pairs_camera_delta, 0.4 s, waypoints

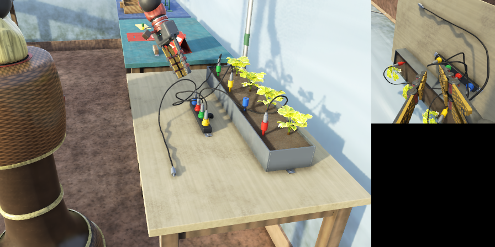R -8 -197 1238, 44 90 8, -57 21 79, 30. Base. Camera 670, 2 -87 -50

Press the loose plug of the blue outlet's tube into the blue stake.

position x=-13 y=+40 z=-53 rotation rx=+13.0 ry=+22.5 rz=+12.0 | base forward=+0 left=+0 turn_left=+0.0
